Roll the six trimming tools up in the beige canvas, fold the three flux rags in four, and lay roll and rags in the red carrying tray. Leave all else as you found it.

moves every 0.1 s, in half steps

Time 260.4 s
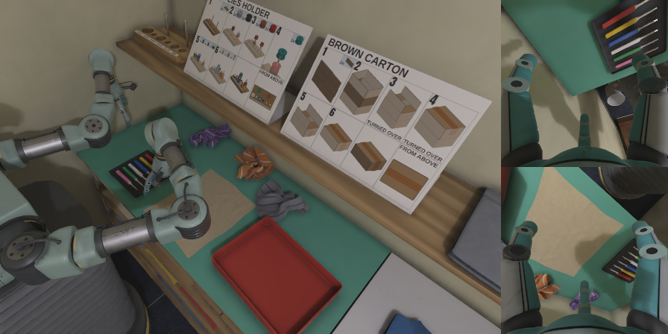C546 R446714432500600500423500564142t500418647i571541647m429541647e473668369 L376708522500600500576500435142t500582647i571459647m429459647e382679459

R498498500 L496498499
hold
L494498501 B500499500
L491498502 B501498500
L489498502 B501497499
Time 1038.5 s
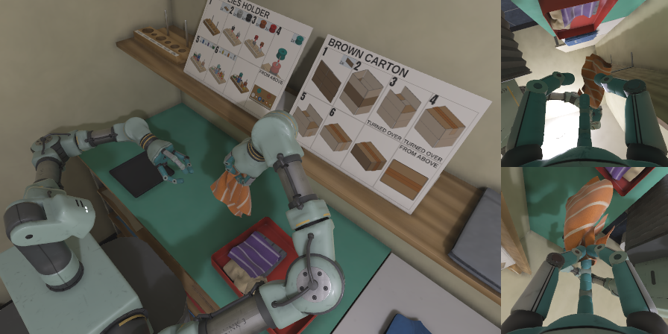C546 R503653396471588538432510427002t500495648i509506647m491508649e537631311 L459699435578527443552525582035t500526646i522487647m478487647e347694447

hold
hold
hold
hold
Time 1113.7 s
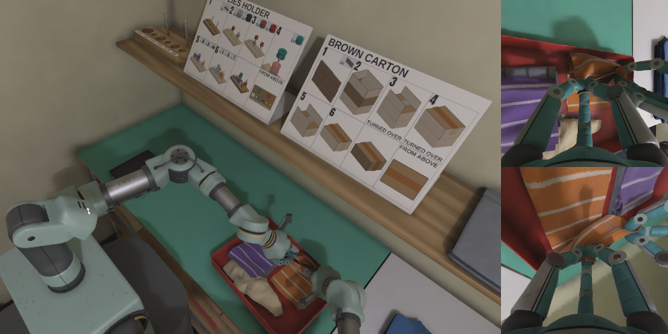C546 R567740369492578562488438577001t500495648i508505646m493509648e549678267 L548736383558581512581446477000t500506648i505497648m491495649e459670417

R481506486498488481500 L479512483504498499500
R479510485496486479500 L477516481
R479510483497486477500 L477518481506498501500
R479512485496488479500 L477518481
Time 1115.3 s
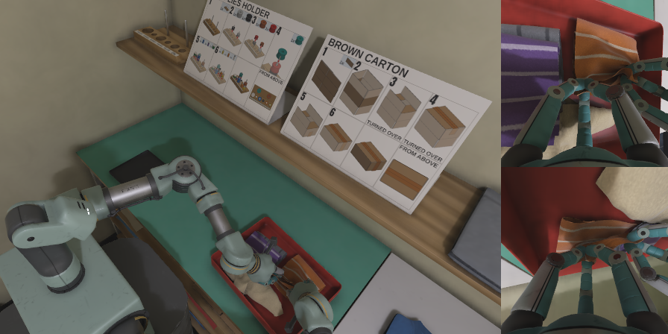C546 R557750360508581557454452574001t500495648i508505646m493509648e547680259 L538751373557580519581448475000t500506648i505497648m491495649e462676412

L495504497
hold
hold
hold
hold
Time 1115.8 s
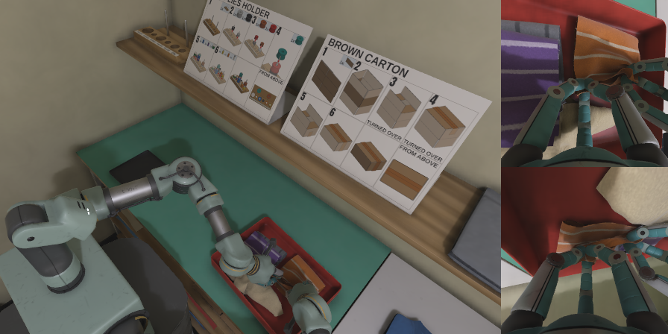C546 R556751360509581558453452574001t500495648i508505646m493509648e547680259 L537752373557580519581448475000t500506648i505497648m491495649e462677412

R496498499497500495500
R496498499493502492500i468481473m532476470
R494496501488502489500t500522485i475485481m526480478
R496494501486504487500t500508494i488493493m512488491
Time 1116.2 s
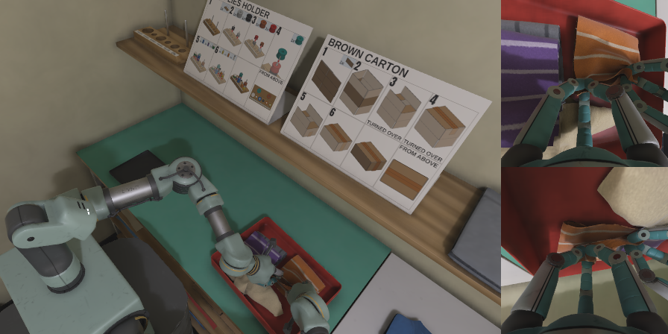C546 R556752359511583555452456576001t500495648i508505646m493509648e548680260 L537752373557580519581448475000t500506648i505497648m491495649e462677412

R496494501486504487500t500496499i500500499m499495498
R496494499488504489500t500496498i500501500
R498494500491504492500t500494498i502503500m495498499
Ri501503500m496499499
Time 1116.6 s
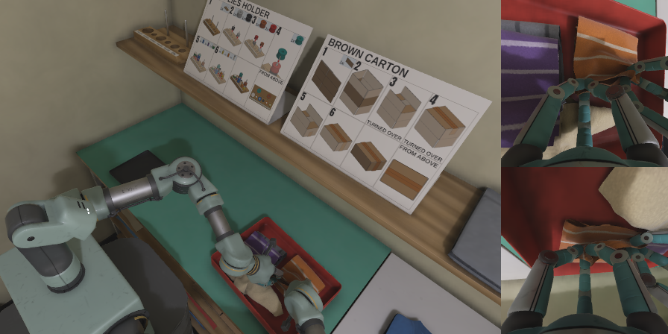C546 R556751359517585549451464580007t500489647i510505647m490506647e549679264 L537752373557580519582448475000t500506648i505497648m491495649e462677412

R496496499t500494499i504504500m494501499
R496496499t500497500i503502500m497502500
Rt500499501
Rt500498501i503501500m498502501
Ri502501500
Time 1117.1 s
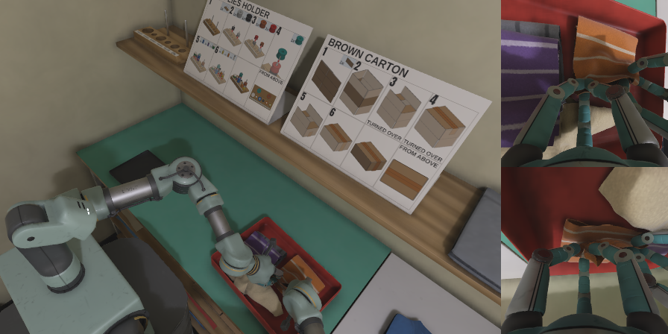C546 R556751359519586548452465580018t500483647i515509647m485508647e549679264 L537752373557580519582448475000t500506648i505497648m491494649e462677412

R496496499t500496500i504502500m497503500
Rm497502500
R496494499i502501500
hold
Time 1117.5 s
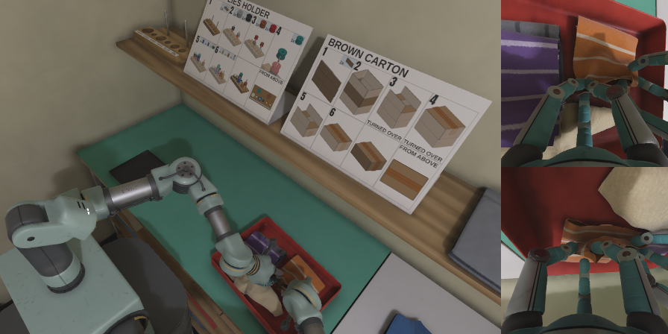C546 R556751359518586548452465580024t500480647i517510647m483510647e549678264 L537752373557580519582448475000t500506648i505497648m491494649e462677412

Rt500497500i502501500m498502500
R498496500
Rt500498500m498501500
hold
Rt500499500i502501500m498501500
hold
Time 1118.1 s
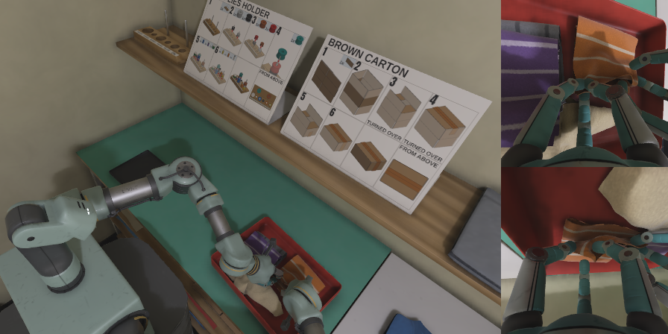C546 R556751359518586548452465580030t500477647i520511647m480511647e549678264 L537752373557580519582448475000t500506648i505497648m491494649e462677412

R496496499
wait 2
R498496500
hold
R498496498
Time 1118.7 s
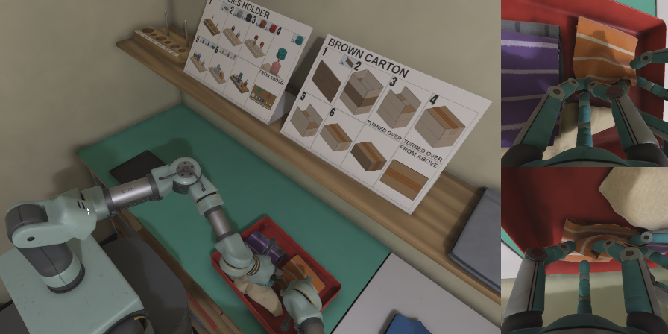C546 R556750359518586548451465580032t500476647i521512647m479512647e549678264 L537752373557580519582448475000t500506648i505497648m491494649e462677412

R495496495
R490496490t500499500
R487494485
R484492480
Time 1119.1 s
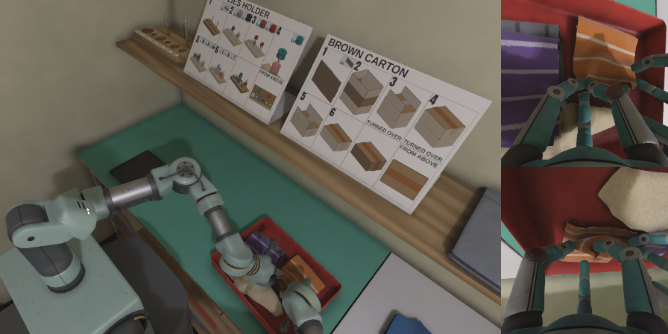C546 R555750357519586548452465580033t500475647i521512647m479512647e548678262 L537752373557580519582448475000t500506648i505497648m491494649e462677412

R482490480
R484490480i501500500m499500500
R484488480
R486488481
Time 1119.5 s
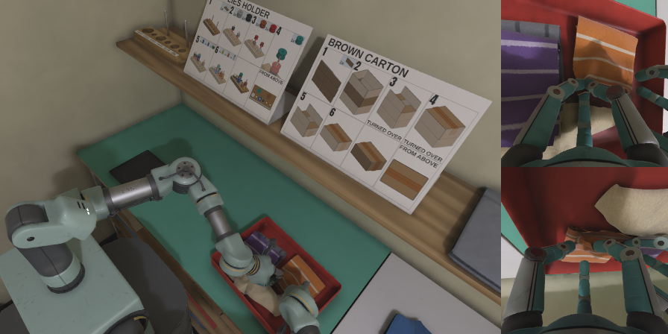C546 R553749354519586548452465580033t500475647i521512647m478512647e547678259 L537752373557580519581448475000t500506648i505497648m491494649e462677412

R485486483
R485484483t500499500i501501500m500501500
R487480483
R487478483
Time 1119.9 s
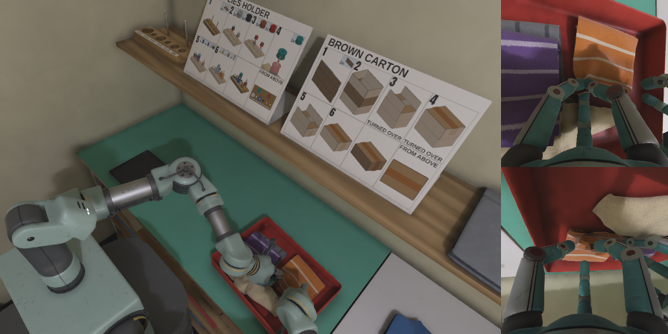C546 R551747351519586548451465580035t500475647i522513647m478513647e546678256 L537752373557580519582448475000t500506648i505497648m491494649e462677412

R487476483
R489476485m499500500
R490478490
R493482492
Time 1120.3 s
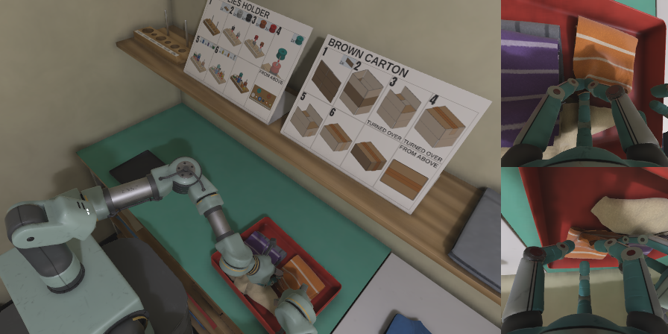C546 R550743349519586548452465580036t500474647i523513647m478513647e545677253 L537752373557580519582448475000t500506648i505497648m491494649e462677412

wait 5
L496496499
Lt500475483i471517474m533520472
L496494501t500488492i486509488m518511486
Lt500502497i502500497m503502495
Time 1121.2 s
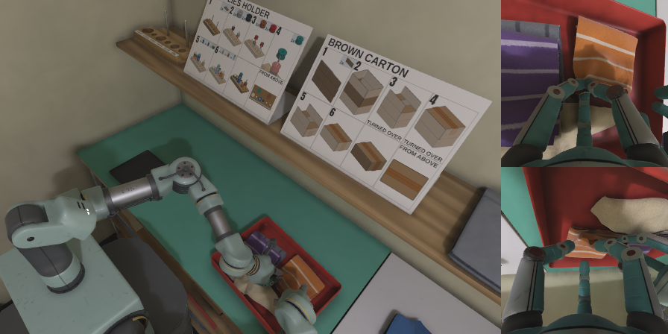C546 R550743348519586548452465580036t500474647i523513647m477513647e544676252 L537752373557580519582448475000t500507648i505497648m491494649e462677412

Lt500505499i506497499m498499497
Lt500506500i507496500
Lt500505501
Lt500501500i502498501
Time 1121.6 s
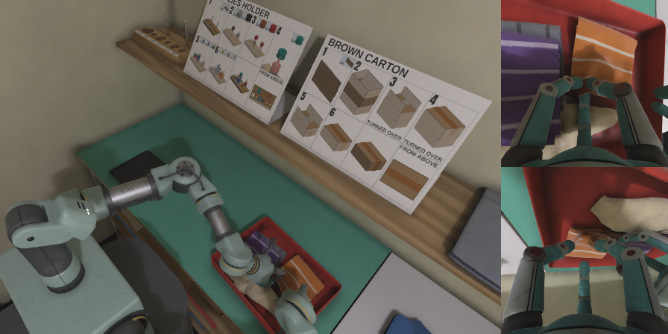C546 R550743349519586548452465580036t500474647i523513647m477513647e544676252 L537752373557580519581448475009t500513647i511494646m489494646e462676412

Lt500502500i502498500m498499500
hold
L498496500
Lt500503500i503499500m497498500
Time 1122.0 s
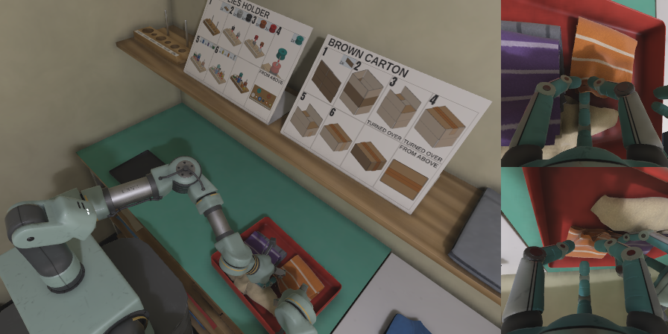C546 R550743349518586548452465580036t500474647i523513647m477513647e544676252 L537752373557580519581448475013t500515647i513492646m488493646e462676412

L496494499t500503500
hold
Lt500502500i502499501m498499501
Lt500502500m498499501
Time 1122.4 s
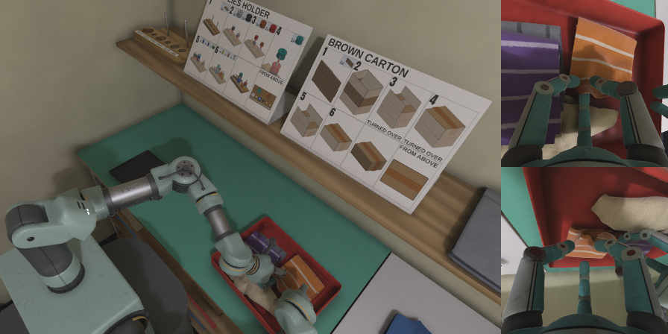C546 R550743349518586548452465580036t500474647i523513647m477513647e544676252 L537751373557580519581448475018t500518647i515492646m485492646e462676412

L498496502i501499500
hold
hold
hold
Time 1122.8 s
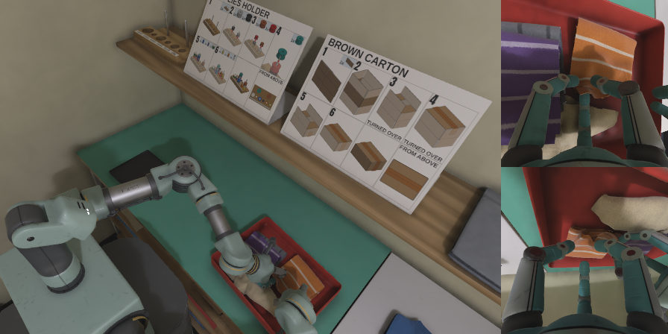C546 R550743349518586548452465580036t500474647i523513647m477513647e544676252 L537751373557580519582448475021t500519647i516491646m484491647e462676412

hold
L495494497i501499500m499499500
L491492496t500502500i502499500m498499500
L486488491
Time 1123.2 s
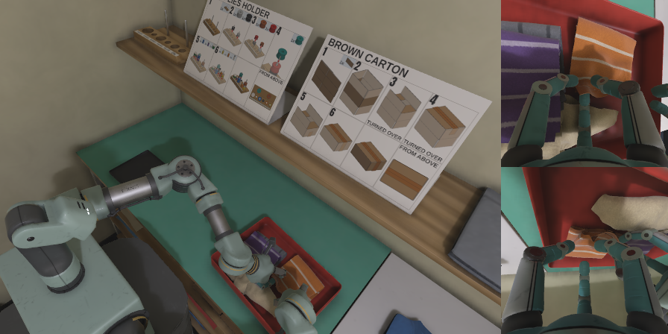C546 R550743349518586548452465580036t500474647i523513647m477513647e544676252 L537751373557580519581448475023t500520647i517490646m483490647e462676412

L482484490t500503500i502499500m497498500
L480482490
L482480490i502499500
L484478490
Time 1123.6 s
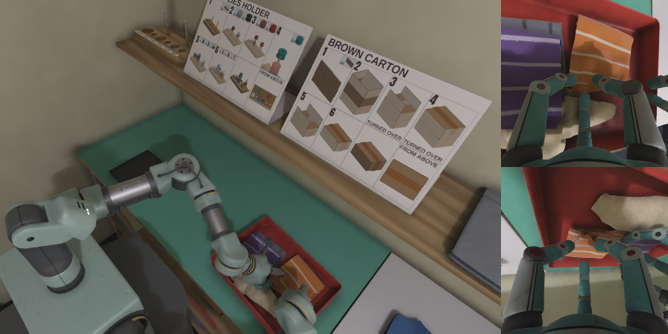C546 R550743348519586548452465580036t500474647i523513647m477513647e544676252 L534748371557580519581448475028t500522647i519489646m481489647e462674412

L483478492t500501500m499499500
L483476492
L483476492t500501500i501499500m499499500
L485474493t500501500
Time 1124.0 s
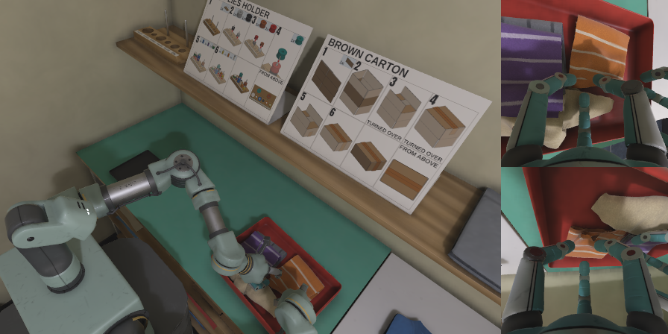C546 R550743349519586548452465580036t500474647i523513647m477513647e544676252 L532745370557580519581448475030t500523647i520488647m480488647e462671413

L487474493t500501500i501499500m499500500
L487472495t500501500m499500500
L489472496t500501500i501500500
L491474496i501500500
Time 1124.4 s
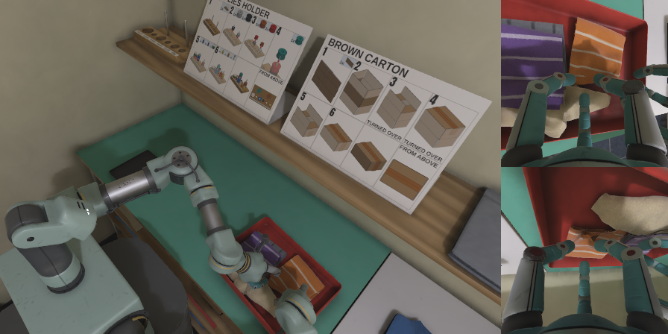C546 R550743348518586548452465580036t500474647i523513647m477513647e544676252 L530741369557580519581448475032t500524647i521488647m479488647e461667413

L493478496
hold
hold
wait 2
L496494501t500502500i501499500m498499500
